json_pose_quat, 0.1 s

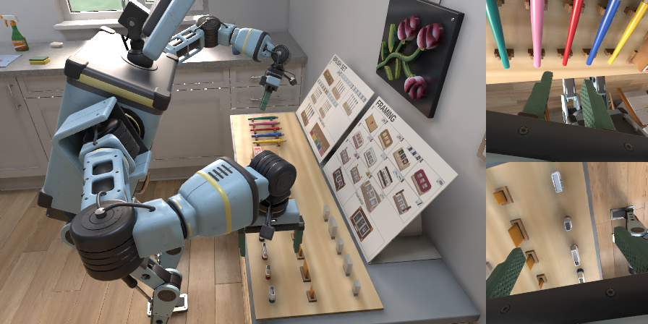R 411 -438 958, 0 1 -100, -100 1 0, 110. L 492 295 965, -38 -28 -88, -4 -95 32, 36. Base. Camera 318 -989 1559, 6 83 -55, 100 -9 -2
{"right": {"position": [0.411, -0.438, 0.958], "rotation": [0.002, -0.703, 0.711, 0.005], "gripper": 0.110}, "left": {"position": [0.492, 0.295, 0.965], "rotation": [0.154, 0.968, -0.051, -0.190], "gripper": 0.036}, "base": [0.000, 0.000, 0.000]}

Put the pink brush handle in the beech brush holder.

{"left": {"position": [0.512, 0.314, 0.932], "rotation": [0.054, 0.977, -0.018, -0.206]}}
